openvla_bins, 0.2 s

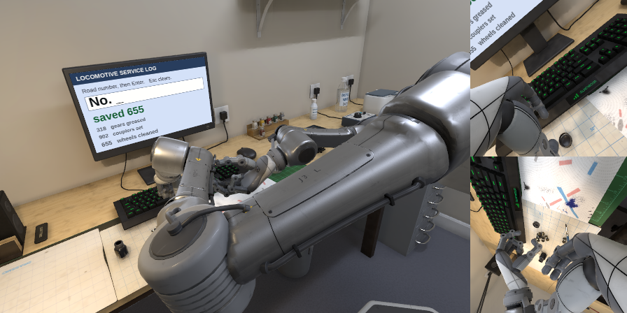R -45 42 671, -94 -14 -32, -24 92 30, 39, tips 14 23 134, 25 78 135, 7 78 135, -11 44 72. L -176 140 761, 8 90 43, 52 33 -79, 21, tips 15 -24 122, 17 -77 123, 7 -47 80, -11 -43 71. Camera 505, -8 -90 -44

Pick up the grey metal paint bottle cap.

128 129 128 126 128 130 95 128 128 128 128 128 128 128 128 128 128 128 128 128 129 129 128 128 128 53 128 128 128 128 128 128 128 128 128 128 128 128
